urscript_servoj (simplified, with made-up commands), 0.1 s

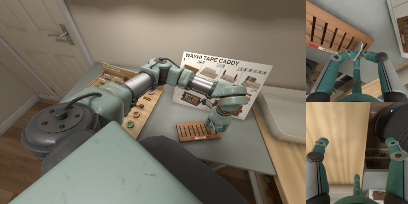R joints 84 94 -84 124 -125 108 86, 303 -470 150, 0 0 -100, 0 100 0, 142, tips 0 -82 147, 71 41 147, -71 41 147. L joints 75 17 -87 100 -144 104 66, 482 2 58, 12 -8 -99, 96 28 9, 10, tips 0 15 147, 7 -4 145, -14 -9 148. Torso joints 365. Base. Head 42 52. Camera 81 48 594, 46 41 -78, 66 -75 0
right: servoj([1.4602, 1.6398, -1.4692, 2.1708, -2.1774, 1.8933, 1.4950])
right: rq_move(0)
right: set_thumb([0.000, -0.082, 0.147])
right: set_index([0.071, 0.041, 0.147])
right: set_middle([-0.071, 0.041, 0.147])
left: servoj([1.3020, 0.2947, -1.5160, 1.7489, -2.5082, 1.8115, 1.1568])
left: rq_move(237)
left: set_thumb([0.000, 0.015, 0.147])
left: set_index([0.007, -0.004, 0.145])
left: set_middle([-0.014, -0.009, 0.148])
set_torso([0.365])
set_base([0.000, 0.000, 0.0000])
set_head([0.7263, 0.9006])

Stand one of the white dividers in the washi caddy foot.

left: rq_move(217)
left: set_thumb([0.000, 0.021, 0.145])
left: set_index([0.011, -0.007, 0.144])
left: set_middle([-0.019, -0.012, 0.148])
set_head([0.7238, 0.8995])
